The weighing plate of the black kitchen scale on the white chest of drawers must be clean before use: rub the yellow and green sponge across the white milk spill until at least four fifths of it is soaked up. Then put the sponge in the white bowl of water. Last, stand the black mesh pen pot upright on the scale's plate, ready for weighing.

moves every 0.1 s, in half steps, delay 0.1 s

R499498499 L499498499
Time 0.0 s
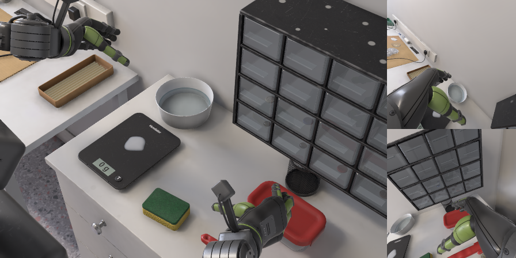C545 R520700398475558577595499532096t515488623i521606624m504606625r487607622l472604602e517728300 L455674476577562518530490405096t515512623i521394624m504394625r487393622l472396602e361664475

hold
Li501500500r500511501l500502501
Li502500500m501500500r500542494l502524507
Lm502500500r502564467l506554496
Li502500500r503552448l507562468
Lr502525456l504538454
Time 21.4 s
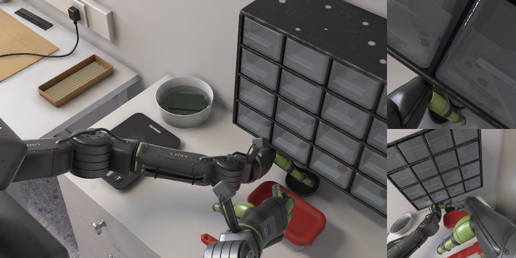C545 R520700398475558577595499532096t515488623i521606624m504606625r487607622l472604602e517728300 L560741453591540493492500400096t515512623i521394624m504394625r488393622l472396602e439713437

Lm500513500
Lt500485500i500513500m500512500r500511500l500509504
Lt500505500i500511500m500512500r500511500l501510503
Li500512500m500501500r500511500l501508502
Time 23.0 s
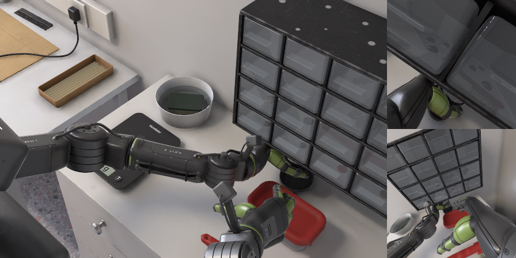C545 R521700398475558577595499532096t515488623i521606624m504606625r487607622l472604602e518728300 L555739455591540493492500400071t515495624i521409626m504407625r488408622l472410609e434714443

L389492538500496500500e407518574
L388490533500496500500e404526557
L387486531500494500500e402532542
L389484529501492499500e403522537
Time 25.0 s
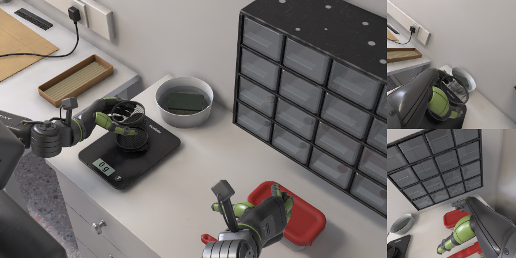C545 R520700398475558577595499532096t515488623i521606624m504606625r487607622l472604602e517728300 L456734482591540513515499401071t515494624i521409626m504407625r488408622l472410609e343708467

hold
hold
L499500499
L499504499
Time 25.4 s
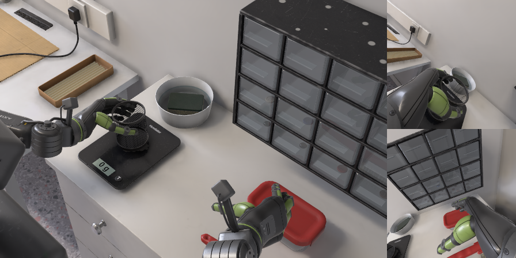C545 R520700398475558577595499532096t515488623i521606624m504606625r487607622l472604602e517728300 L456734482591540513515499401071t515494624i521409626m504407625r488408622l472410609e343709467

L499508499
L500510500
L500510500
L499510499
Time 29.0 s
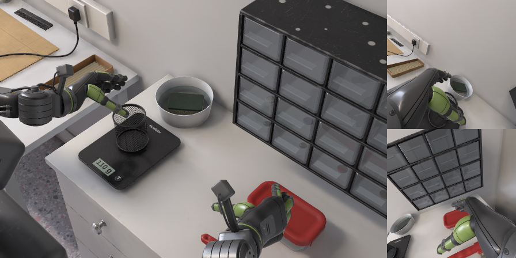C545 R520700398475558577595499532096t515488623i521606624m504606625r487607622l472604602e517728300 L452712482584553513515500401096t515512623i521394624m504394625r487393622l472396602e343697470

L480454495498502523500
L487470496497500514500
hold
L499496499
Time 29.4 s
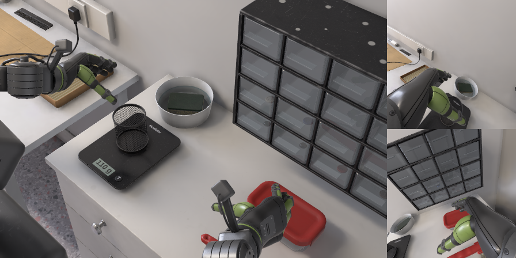C545 R520700398475558577595499532096t515488623i521606624m504606625r487607622l472604602e517728300 L447702481574566511514500401096t515512623i521394624m504394625r487393622l472396602e345691472

L500498500500500500500
hold
hold
hold
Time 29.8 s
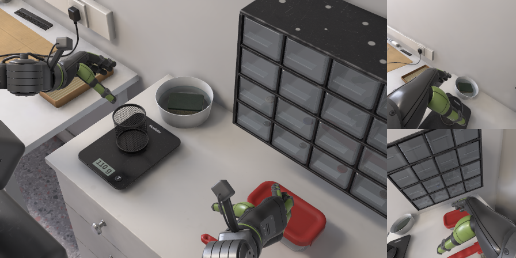C545 R520700398475558577595499532096t515488623i521606624m504606625r487607622l472604602e517728300 L447702481574567511515500401096t515512623i521394624m504394625r487393622l472396602e345691472

hold
hold
hold
hold
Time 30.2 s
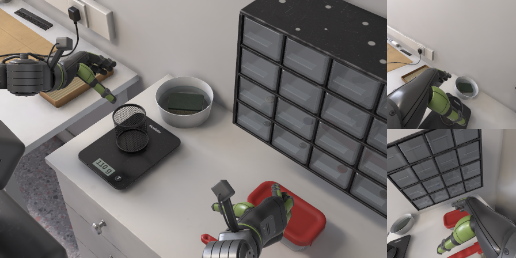C545 R520700398475558577595499532096t515488623i521606624m504606625r487607622l472604602e517728300 L447702481574567511515500401096t515512623i521394624m504394625r487393622l472396602e345691472

hold
hold
hold
hold
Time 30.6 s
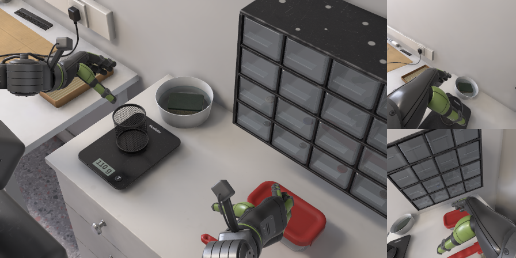C545 R520700398475558577595499532096t515488623i521606624m504606625r487607622l472604602e517728300 L447702481574567511515500401096t515512623i521394624m504394625r487393622l472396602e345691472

hold
hold
hold
hold
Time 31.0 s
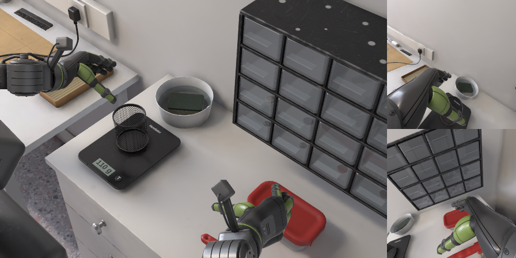C545 R520700398475558577595499532096t515488623i521606624m504606625r487607622l472604602e517728300 L447702481574567511515500401096t515512623i521394624m504394625r487393622l472396602e345691472

done
